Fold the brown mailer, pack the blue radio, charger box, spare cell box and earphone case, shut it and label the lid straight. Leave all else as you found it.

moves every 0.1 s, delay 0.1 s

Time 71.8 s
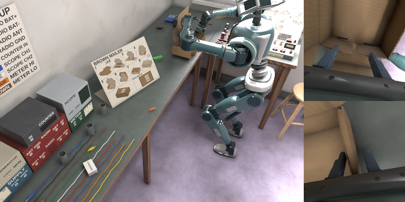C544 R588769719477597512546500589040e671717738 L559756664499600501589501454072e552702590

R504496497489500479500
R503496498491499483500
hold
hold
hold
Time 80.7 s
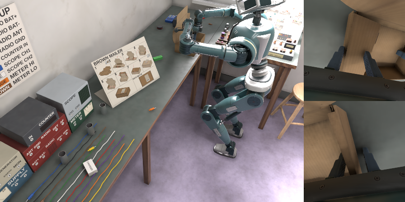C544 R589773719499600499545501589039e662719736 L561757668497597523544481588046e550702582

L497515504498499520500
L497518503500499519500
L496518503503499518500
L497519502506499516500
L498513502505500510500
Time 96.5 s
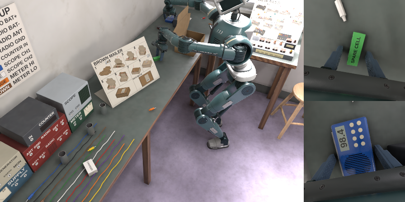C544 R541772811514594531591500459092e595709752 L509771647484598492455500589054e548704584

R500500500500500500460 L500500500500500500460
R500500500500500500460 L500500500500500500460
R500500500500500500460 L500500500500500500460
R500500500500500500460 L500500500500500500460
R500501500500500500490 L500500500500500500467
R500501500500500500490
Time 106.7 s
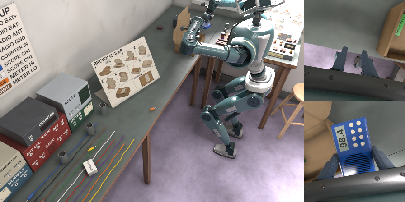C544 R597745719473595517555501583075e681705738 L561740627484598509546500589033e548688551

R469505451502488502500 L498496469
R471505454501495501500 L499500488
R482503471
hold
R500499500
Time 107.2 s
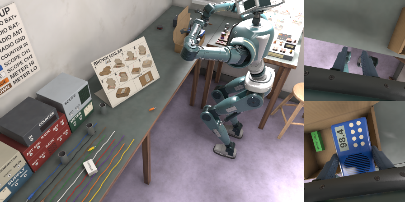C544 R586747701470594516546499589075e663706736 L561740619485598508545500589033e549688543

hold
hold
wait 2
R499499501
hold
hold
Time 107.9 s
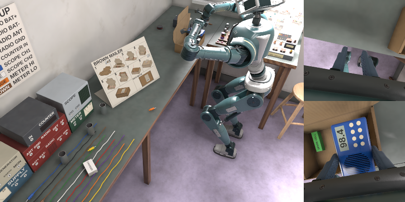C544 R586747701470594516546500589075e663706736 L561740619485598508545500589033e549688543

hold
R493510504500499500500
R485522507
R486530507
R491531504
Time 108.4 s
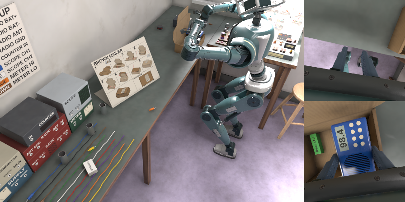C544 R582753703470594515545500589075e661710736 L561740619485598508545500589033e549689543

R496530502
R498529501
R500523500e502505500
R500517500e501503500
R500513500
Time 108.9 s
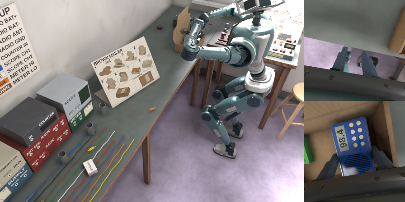C544 R580766704470594515545500589075e661714735 L561740619485598508545500589033e549689543

R500512500
R501507500
R500502500
hold
hold
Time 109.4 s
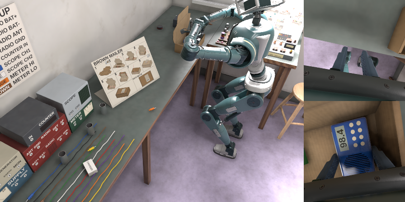C544 R580771704470594515545500589075e661716735 L561740619484598508545500589033e549689543

hold
R500500500500500500510
hold
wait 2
R500499500
R500490500
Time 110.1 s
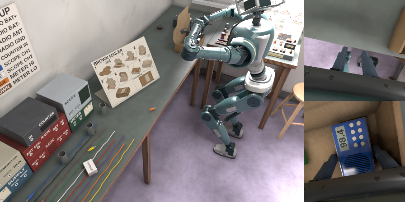C544 R580771704470594515545500589085e661716735 L561740619485598508545500589033e549689543

R500480500
R500468500
R501460500
R501455499
R501458503
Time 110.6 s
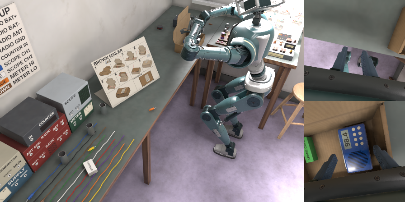C544 R580756704470594515545500589085e660710736 L561740619485598508545500589033e549689543

R504473521
R508489541e526491505
R510497551500499500500
R509497552
R509497552500498500500
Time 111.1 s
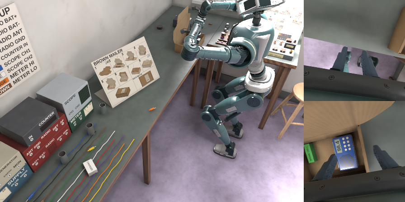C544 R583747718470594515545500590085e669706737 L561739619484598508545500589033e549688543

R510497552500498500500
R510497552500497500500
R510497552
R510497552501498500500
R510497551501498500500
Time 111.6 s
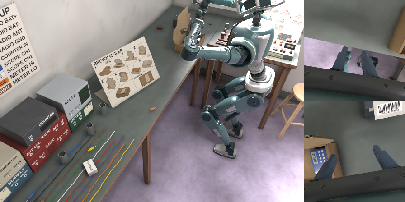C544 R588745745469594513541500591085e679706738 L561740619485598508545500589033e549688543

R510497551500498500500
R509497552500498500500e498497500
R509497552e493496500
R509497548e490497500
R506499530
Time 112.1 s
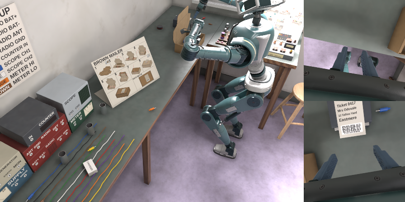C544 R593744773469594512538500593085e678705738 L561739619484598508545500589033e549688543

hold
hold
hold
R500500500
hold
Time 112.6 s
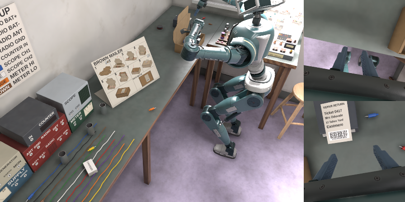C544 R594743780469594513538500593085e676705738 L561740619485598508545500589033e549688543

B504499504
B515497516
B531494533
B545492548
R497502500500500500500 B554491556
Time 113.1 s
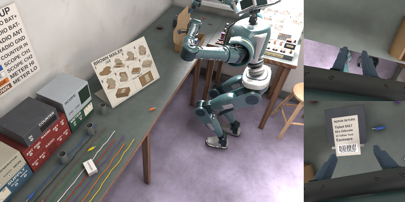C544 R577743781468594511532500595085e666705742 L554739618484598507540500592033e547688542

B556491558
B551491554
B541493544
B527495529
hold
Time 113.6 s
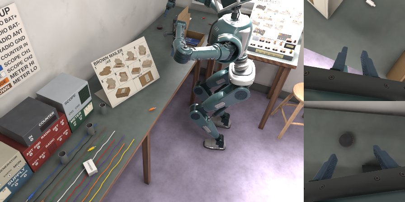C544 R523744777466594505514500599085e616705756 L531740613483599504522500598033e539688537

hold
hold
hold
R499501500
hold
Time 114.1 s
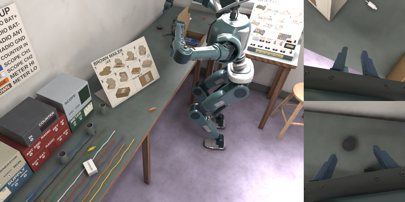C544 R521743777466594505513500599085e612705756 L530740612483598504521500598033e538688536

hold
hold
R495512496500500500496
R490524492
R487531490
R487530491
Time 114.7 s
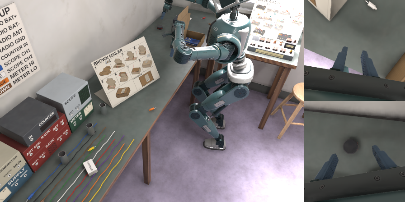C544 R518750774466594504513500599081e610707756 L530740612483598504521500598033e538688536

R489530493
R492531495
R496528497
R498524498
R499520499
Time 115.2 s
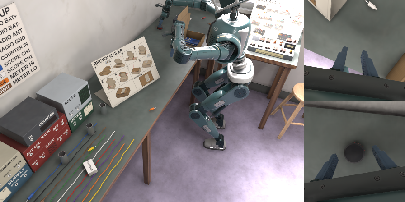C544 R514765771466594504513500599081e607712755 L530740612483598504521500598033e538688536

R499517500
R500510500
hold
hold
hold
hold
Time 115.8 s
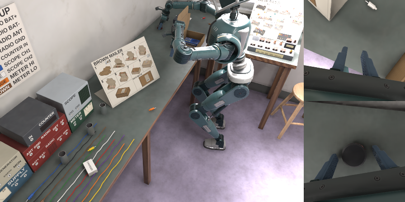C544 R514771771466594504513500599081e606715754 L530740612483598504521500598033e538688536

hold
R501500500
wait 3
R500500500500500500460
R500500500500500500460
R500500500500500500460
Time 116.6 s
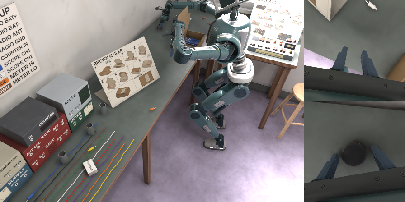C544 R514771771466594504513500599073e607715754 L530740612483598504521500598033e538688536

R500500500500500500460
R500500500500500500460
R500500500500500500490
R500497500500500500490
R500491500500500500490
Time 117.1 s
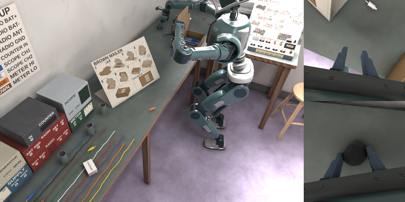C544 R514771771466594504513500599054e607715754 L530740612483598504521500598033e538688536

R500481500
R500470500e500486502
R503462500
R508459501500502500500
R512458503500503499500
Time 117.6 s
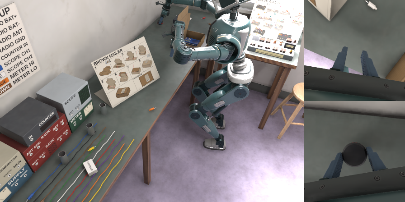C544 R516755771466594505514500599055e608709755 L530740612483598504521500598033e538689536

R512458503500503500500
R509468502500502500490
R505484501500501500490
R501496501499501499490
hold
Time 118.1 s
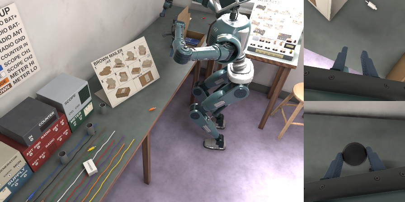C544 R520742773466594506517500599054e611705756 L530739612483598504521500598033e538689536

R499500500500500500500
hold
R500501500
hold
hold
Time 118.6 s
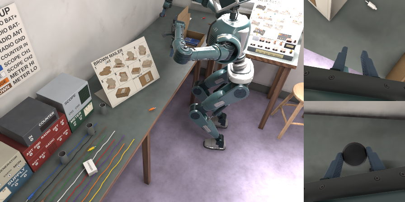C544 R519742773467594506517500599054e610705756 L530740612483598504521500598033e538689536

hold
B496501496
B485503484
B469506467
B455509453
B447512444
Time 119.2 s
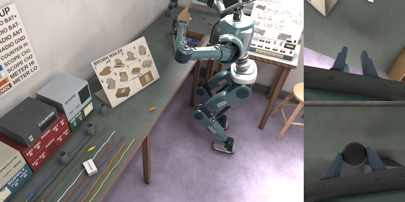C544 R542742777468594509525500597054e632705753 L540740616484599505529500596033e542689539

B445513442
B449512445
B458509455
B472506470
B488502487
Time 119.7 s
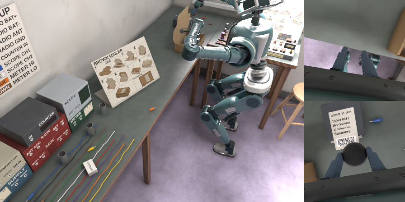C544 R591742778469594514541500591054e672705741 L561739620484598508545500589033e549689544

hold
hold
hold
hold
hold
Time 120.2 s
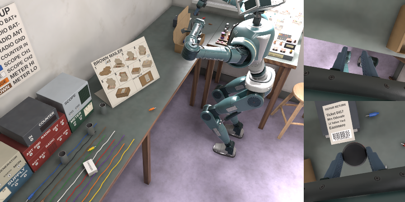C544 R593742778469594514542500591054e677705739 L562739621484598508546500589033e550689545

hold
R497501478
R494502457
R492502446
R492502446
R492503446
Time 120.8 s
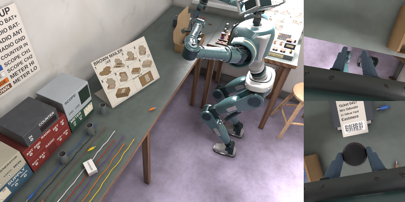C544 R591742764469594515542500591054e680706739 L562740621485598508546500589033e550689545

R492503446500501500500
R492503446e493497501
R492503446e489496500
R492502446499500500500e484500499
R492502446499501500500e479502499
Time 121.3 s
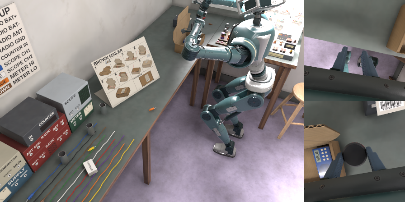C544 R587744733469594515543499590054e676706739 L562740621485598508546500589033e550689545

R493503447e476502498
R493503447e472499497
R492503447500501500500
R492502446
R492502446
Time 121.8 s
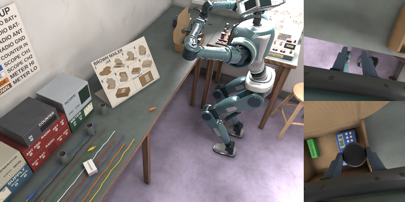C544 R583745705470594516545500589054e660706736 L562740621485598508546500589033e550689545

R493503447
R492503447
R493503450
R496501468
R498500488
